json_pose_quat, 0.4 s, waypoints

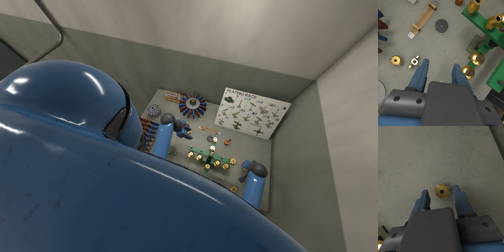R 433 -186 898, 34 -3 -94, -9 -100 0, 50. L 374 231 1005, 33 -37 -87, -74 -67 0, 50. Base. Camera 84 37 1752, 39 27 -88, 56 -83 0
{"right": {"position": [0.433, -0.186, 0.898], "rotation": [0.009, 0.984, -0.046, 0.173], "gripper": 0.050}, "left": {"position": [0.374, 0.231, 1.005], "rotation": [0.105, 0.884, -0.391, 0.233], "gripper": 0.050}, "base": [0.000, 0.000, 0.000]}

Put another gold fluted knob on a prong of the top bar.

{"right": {"position": [0.434, -0.187, 0.863]}}
